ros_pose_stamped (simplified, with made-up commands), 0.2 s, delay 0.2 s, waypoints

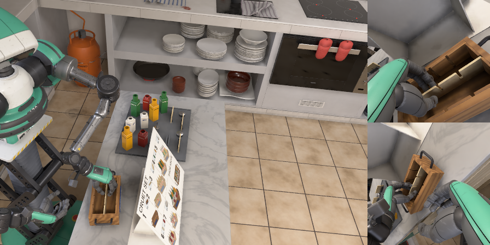R 322 -194 139, -2 100 -7, 68 -4 -74, 30, tips 15 24 125, 21 70 125, 4 69 125, -12 70 122, -28 72 109. L 424 -50 50, 8 2 -100, -92 -39 -8, 12, tips 15 -33 124, 24 -60 125, 6 -60 125, -10 -41 63, -22 -40 56. Base. Camera 917 -818 1232, -19 73 -66, 94 32 9
right_pose: {position: {x: 0.3225, y: -0.1940, z: 0.1392}, orientation: {x: -0.680, y: -0.272, z: -0.241, w: 0.637}}
right_gripper: {position: 0.0302}
right_thumb: {thumb_x: 0.0147, thumb_y: 0.0242, thumb_z: 0.1245}
right_index: {index_x: 0.0210, index_y: 0.0695, index_z: 0.1255}
right_middle: {middle_x: 0.0041, middle_y: 0.0693, middle_z: 0.1253}
right_ring: {ring_x: -0.0124, ring_y: 0.0698, ring_z: 0.1217}
right_little: {little_x: -0.0276, little_y: 0.0720, little_z: 0.1090}
left_pose: {position: {x: 0.4235, y: -0.0498, z: 0.0500}, orientation: {x: -0.833, y: 0.551, z: -0.029, w: 0.031}}
left_gripper: {position: 0.0122}
left_thumb: {thumb_x: 0.0152, thumb_y: -0.0330, thumb_z: 0.1241}
left_index: {index_x: 0.0241, index_y: -0.0602, index_z: 0.1252}
left_middle: {middle_x: 0.0060, middle_y: -0.0602, middle_z: 0.1252}
left_ring: {ring_x: -0.0100, ring_y: -0.0407, ring_z: 0.0628}
left_little: {little_x: -0.0216, little_y: -0.0398, little_z: 0.0564}
base: {forward: 0.0000, left: 0.0000, turn_left: 0.000}

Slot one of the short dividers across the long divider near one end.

right_pose: {position: {x: 0.3224, y: -0.1938, z: 0.1390}, orientation: {x: -0.683, y: -0.274, z: -0.237, w: 0.634}}
right_gripper: {position: 0.0303}
right_thumb: {thumb_x: 0.0151, thumb_y: 0.0237, thumb_z: 0.1245}
right_middle: {middle_x: 0.0041, middle_y: 0.0692, middle_z: 0.1254}
right_ring: {ring_x: -0.0125, ring_y: 0.0698, ring_z: 0.1218}
right_little: {little_x: -0.0275, little_y: 0.0714, little_z: 0.1089}
left_pose: {position: {x: 0.4244, y: -0.0482, z: 0.1120}, orientation: {x: -0.834, y: 0.550, z: -0.024, w: 0.037}}
left_thumb: {thumb_x: 0.0153, thumb_y: -0.0327, thumb_z: 0.1241}
left_index: {index_x: 0.0242, index_y: -0.0601, index_z: 0.1253}
left_middle: {middle_x: 0.0062, middle_y: -0.0602, middle_z: 0.1252}
left_ring: {ring_x: -0.0100, ring_y: -0.0407, ring_z: 0.0648}
left_little: {little_x: -0.0216, little_y: -0.0398, little_z: 0.0584}
base: {forward: 0.0001, left: 0.0000, turn_left: 0.000}
